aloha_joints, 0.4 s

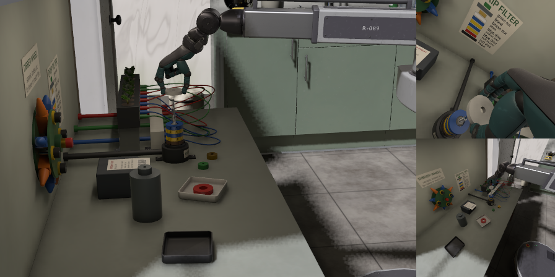R joints 14 92 171 -1 -55 2, 792 -172 1023, 0 0 -100, 96 -27 0, 45, tips 15 15 122, 24 75 123, 7 74 123, -8 28 67, -16 30 58. Torso joints 705. Camera 907 1580 1486, -12 -94 -33, -99 13 -2
[0.243, 1.599, 0.171, -0.022, -0.954, 0.039, 0.48, 0.015, 0.015, 0.122, 0.024, 0.075, 0.123, 0.007, 0.074, 0.123, -0.008, 0.028, 0.067, -0.016, 0.030, 0.058, 0.705]

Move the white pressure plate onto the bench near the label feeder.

[0.174, 1.570, 0.176, -0.074, -0.929, 0.125, 0.32, 0.016, 0.034, 0.118, 0.023, 0.067, 0.122, 0.006, 0.063, 0.120, -0.008, 0.028, 0.064, -0.016, 0.031, 0.058, 0.705]
